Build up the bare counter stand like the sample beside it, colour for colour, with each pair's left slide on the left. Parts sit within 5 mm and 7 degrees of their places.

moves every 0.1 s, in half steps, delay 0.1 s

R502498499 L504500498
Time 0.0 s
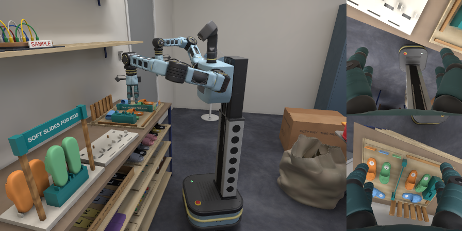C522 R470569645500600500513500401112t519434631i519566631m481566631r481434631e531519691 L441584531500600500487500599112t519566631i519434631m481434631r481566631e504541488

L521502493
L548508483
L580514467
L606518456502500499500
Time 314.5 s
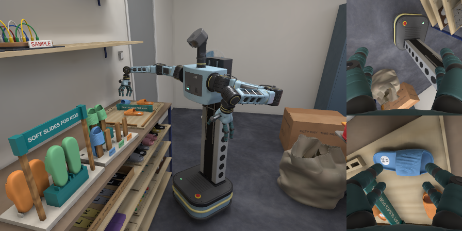C522 R385626695487597478553526581067t518458630i519542631m481541631r481458631e469572706 L558615490492592538445464576112t519566631i519434631m481434631r481566631e626577509

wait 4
R504498498
R503498496
hold
hold
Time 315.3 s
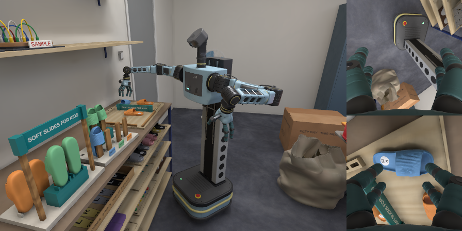C522 R385626695486597478553526581067t518458630i519542631m481541631r481458631e469572706 L558615490492592538445464576112t519566631i519434631m481434631r481566631e626577509

hold
R502516499
R500532500500498500500
R500544500
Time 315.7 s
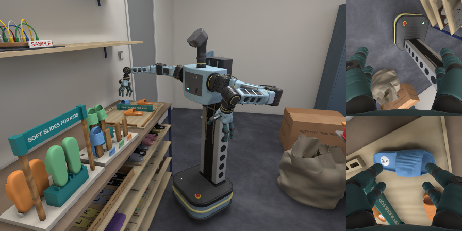C522 R385628695486597478552526581067t518458630i519542631m481541631r481458631e469572706 L558615490492592538445464576112t519566631i519434631m481434631r481566631e626577509

R500546500
R500540500
R503532501
R503518501
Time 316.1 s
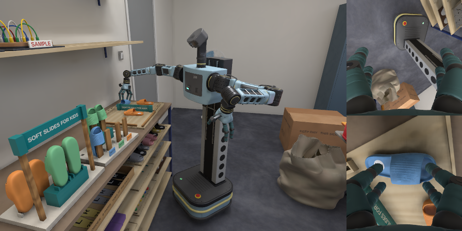C522 R385635695487597478552526582067t518458630i519542631m481541631r481458631e468572705 L558615490492592538445464576112t519566631i519434631m481434631r481566631e626577509

hold
R503502501
Rt500507500i500494500m500494500r500506500
Rt500513500i500488500m500487500r500512500
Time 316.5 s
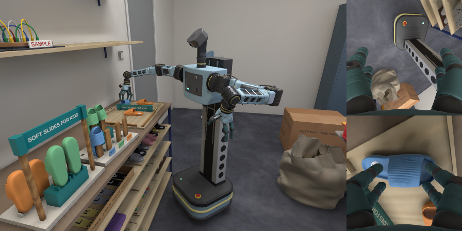C522 R385636695486597478552526582067t518459630i519542631m481541631r481458631e468572705 L558615489492592538445464576112t519566631i519434631m481434631r481566631e626577509

Ri500487500r500512500
Rt500512500i500488500m500488500r500512500
Rt500501500i500498500m500498500r500502500
Rt500502500i500496500m500496500r500503500
R502496499i500496499m500496499
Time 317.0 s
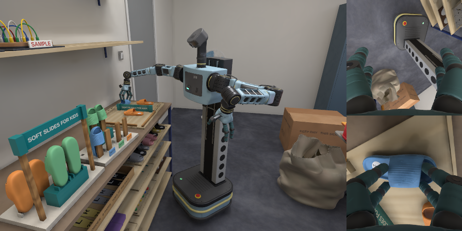C522 R385636695486597478552526582051t518467631i519535631m481535631r481466631e468572705 L558615490492592538445464576112t519566631i519434631m481434631r481566631e626577509

R502482499i500495499m500495499
R502464499
R502442499
R506426499
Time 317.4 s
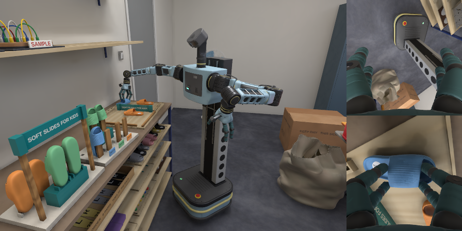C522 R385632695486597478552526582051t518467631i519534631m481534631r481466631e468572705 L558615490492592538445464576112t519566631i519434631m481434631r481566631e626577509

R530422493
R561426487
R591434479e579544541
R612440475
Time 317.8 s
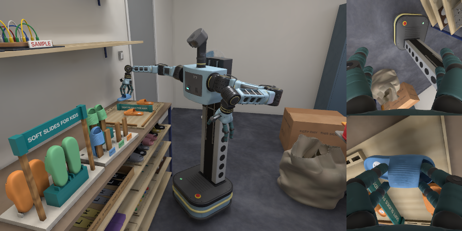C522 R392620693486597478552526582050t518467631i519534631m481533631r481466631e476575710 L558615490492592538445464576112t519566631i519434631m481434631r481566631e626577509

R622444472
R622448472
R609454474499500498500
R590462478
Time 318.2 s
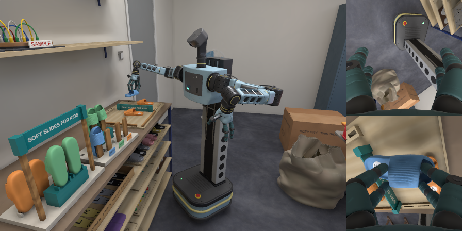C522 R411611689485597479552526581050t518467631i519533631m481533631r481466631e490583715 L559615490492592538445464576112t519566631i519434631m481434631r481566631e626577509

R559476486
R530488493
Ri500498500m500498500r500503499
hold
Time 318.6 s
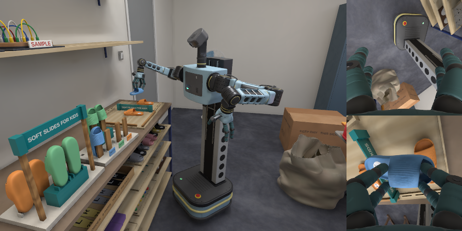C522 R419608687486597478552526581050t518467631i519533631m481533631r481467631e495584716 L559615490492592538445464576112t519566631i519434631m481434631r481566631e626577509

hold
hold
Ri500497500m500497500r500502500 B501503500
B505511500
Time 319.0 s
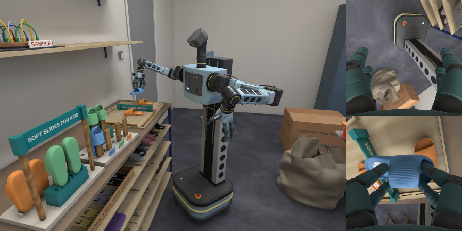C522 R419608687486597478552526581050t518468631i519534631m481533631r481467631e495584715 L559615489492592538445464576112t519566631i519434631m481434631r481566631e627577509

B511522500
R502496492 B518533500
B523543501
B526551501
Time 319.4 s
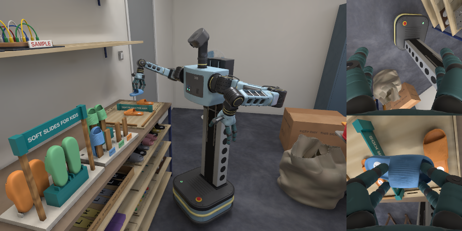C522 R420608673486597478552526581049t518467631i519533631m481533631r481467631e496584701 L560615475492592538445464576112t519566631i519434631m481434631r481566631e628577494

B528556501
B529558500
B529557500
B528554501
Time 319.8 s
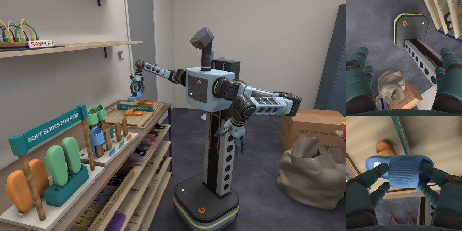C522 R422608648486597478552526582049t518467631i519533631m481533631r481467631e498584681 L562615451492592538445464575112t519566631i519434631m481434631r481566631e630577474

B525549501
B521541500
B516532500
B511521500
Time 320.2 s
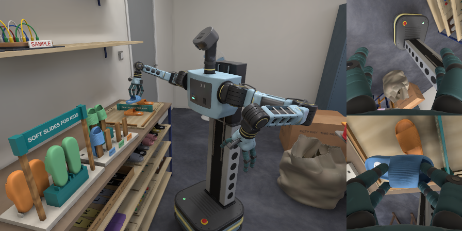C522 R424607623486597479552526582049t518467631i519533631m481533631r481467631e500584653 L565616426492592539445464575112t519566631i519434631m481434631r481566631e632577447

Ri500498500m500498500
hold
hold
hold
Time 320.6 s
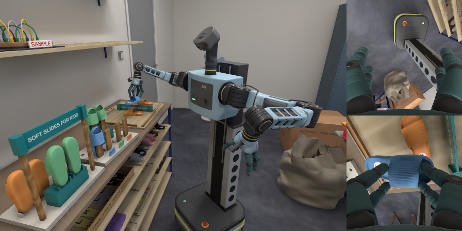C522 R424608622486597478552526582049t518468631i519533631m481533631r481467631e500584651 L565615425492592538445464575112t519566631i519434631m481434631r481566631e633577445

hold
hold
hold
hold
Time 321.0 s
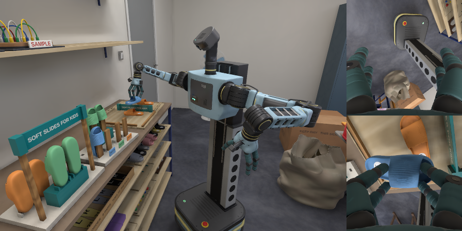C522 R424608622486597478552526582049t518468631i519533631m481533631r481467631e500584651 L565615425492592538445464575112t519566631i519434631m481434631r481566631e632577445

hold
R501468497e492480502
R500434488e483462502
R499400469e469440501
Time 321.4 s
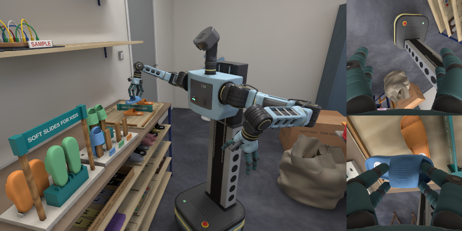C522 R424604622486597478552526581049t518468631i519533631m481533631r481467631e499582651 L565615425492592538445464575112t519566631i519434631m481434631r481566631e632577445

R497384445e454434496
R494384419e438442486
R492392397
R492408381502494504500
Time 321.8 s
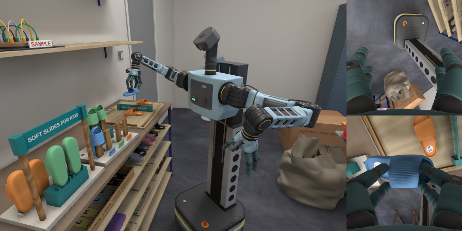C522 R423585610486597478552526582049t518468631i519533631m481533631r481467631e490572649 L565615425492592538445464575112t519566631i519434631m481434631r481566631e632577445

R491420372504488511500
R492432365509478520500
R494442360514470526500
R494452355520464532500
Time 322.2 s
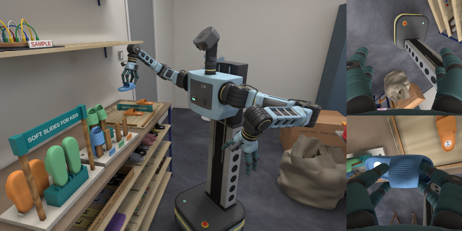C522 R421573588479596482541525588049t518468631i519533631m481533631r481467631e475567641 L564615425492592538445464575112t519566631i519434631m481434631r481566631e632577445

R493460353526458538500e421462427
R493468351530454543500
R493472351536450544500
R494480353540450544500
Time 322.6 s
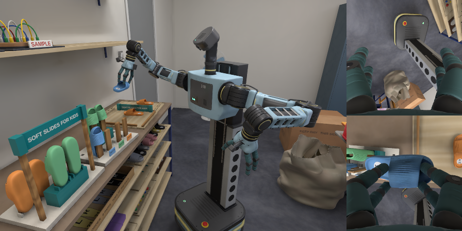C522 R419567564462592491512515598049t518468631i519533631m481533631r481467631e462560628 L564615425492592538445464575112t519566631i519434631m481434631r481566631e632577445

R494486353545448544500e441452389
R494492355550450541500e456438387
R494496360554450541500e472426387
R495500366558454539500e489416385
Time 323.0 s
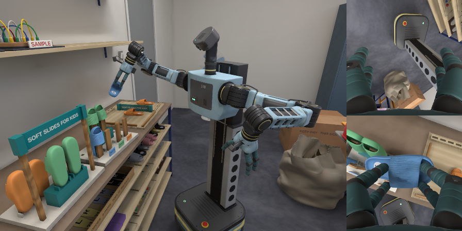C522 R418565539442582501483487598049t518468631i519533631m481533631r481467631e453551609 L564615425492592538445464575112t519566631i519434631m481434631r481566631e633577445

R494506373561456537500e503414382
R493510379565458535500e512424372
R492516381567462534500e523434367
R490520387570464532500e528454359
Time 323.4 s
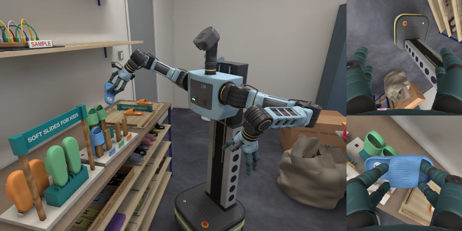C522 R416566518426566513468448579049t518468631i519533631m481533631r481467631e454538587 L565615425492592538445464575112t519566631i519434631m481434631r481566631e633577445

R492526390571468529500e531474357
R491532396574472528500
R492540402575476525500
R493556413577480524500
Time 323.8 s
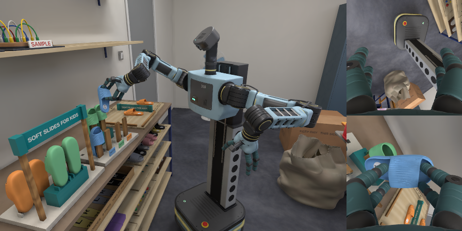C522 R415571500414545523468416544049t518468631i519533631m481533631r481467631e460535563 L565615425492592538445464575112t519566631i519434631m481434631r481566631e633577445

R495568425573484521500
R496578452556488515500
R498576476534492509500
R497554495516496505500
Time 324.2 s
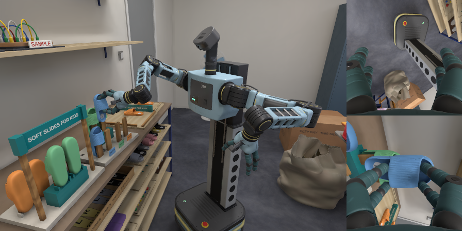C522 R414581490409528529474404512049t518468631i519533631m481533631r481467631e464541548 L565615425492592538445464575112t519566631i519434631m481434631r481566631e633577445

R499530503
hold
hold
hold
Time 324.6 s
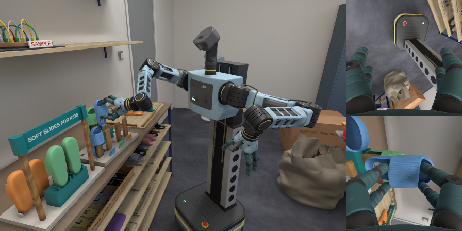C522 R414586489408525529476403508049t518468631i519533631m481533631r481467631e465545545 L565615425492592538445464575112t519566631i519434631m481434631r481566631e633577445

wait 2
R498498505
R499498507
R499498507
hold
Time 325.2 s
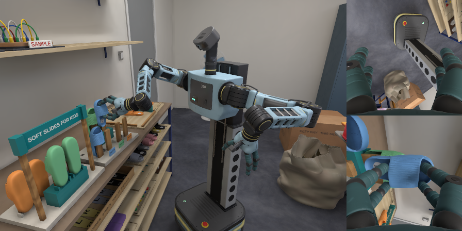C522 R414586489408526529476403508049t518468631i519533631m481533631r481467631e465545545 L565615425492592538445464575112t519566631i519434631m481434631r481566631e633577445

hold
hold
R501522502
R504546500500502500500
R506570499
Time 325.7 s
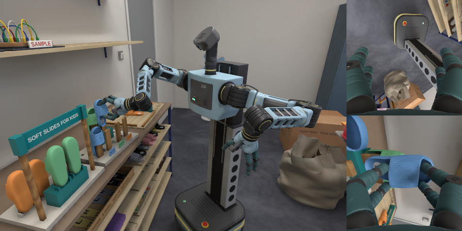C522 R414587490408526529476403508049t518468631i519533631m481533631r481467631e465545545 L565615425492592538445464575112t519566631i519434631m481434631r481566631e633577445

R509580500
R509588500501500502500
R510590501
R507584501501500502500
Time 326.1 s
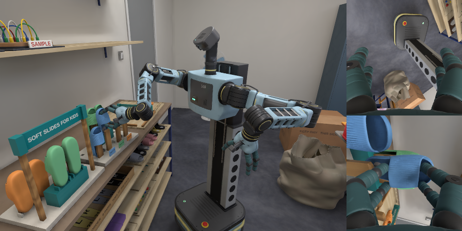C522 R415602489408525530476403507049t518468631i519533631m481533631r481467631e465555541 L565615425492592538445464575112t519566631i519434631m481434631r481566631e633577445

R505576502503500501500
R504560500
R503546501504500498500
R500530500504498495500
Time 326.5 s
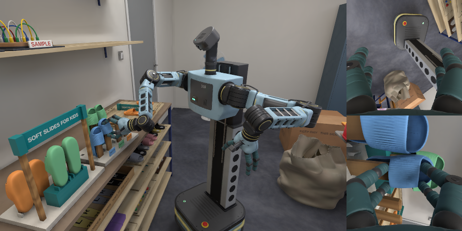C522 R415613489408524531477403506049t518468631i519533631m481533631r481467631e465561538 L565615425492592538445464575112t519566631i519434631m481434631r481566631e633577445

R500520500504498495500
hold
R501504502501500497500
hold
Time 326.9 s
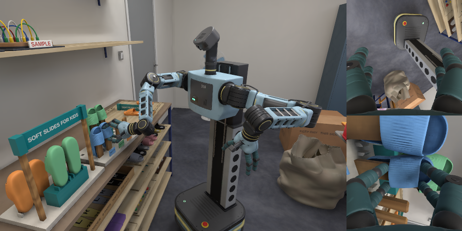C522 R415617488408525531475403504049t518468631i519533631m481533631r481467631e466564537 L565615425492592538445464575112t519566631i519434631m481434631r481566631e633577445

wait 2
R499498503
Rr500501500
Rt500501500i500499500m500499500
R501498502t500499500i500501500m500501500r500499500
Rt500497500i500502500m500502500r500498500
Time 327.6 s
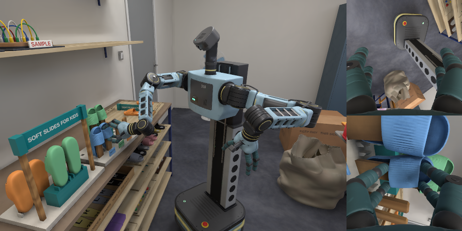C522 R415618488408526531474403504050t518467631i519533631m481533631r481467631e466564537 L565615425492592538445464575112t519566631i519434631m481434631r481566631e633577445

Rt500498500i500502500m500502500r500498500
hold
Rt500494500i500506500m500506500r500494500
hold
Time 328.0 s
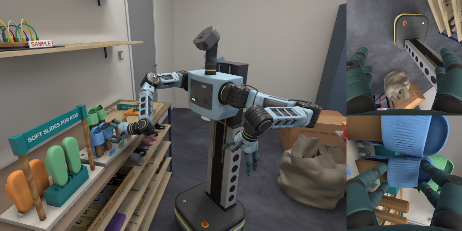C522 R415617488408526531474403504053t518465631i519535631m481534631r481465631e466564537 L565615425492592538445464575112t519566631i519434631m481434631r481566631e633577445

hold
Rr500498500
hold
R501500502
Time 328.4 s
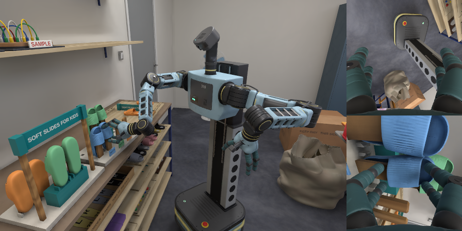C522 R415617488408526531474403504064t518460631i519540631m481539631r481460631e466564537 L565615425492592538445464575112t519566631i519434631m481434631r481566631e633577445

R504500503
R505500502
R505498502t500498500i500502500m500503500r500498500
R507498501
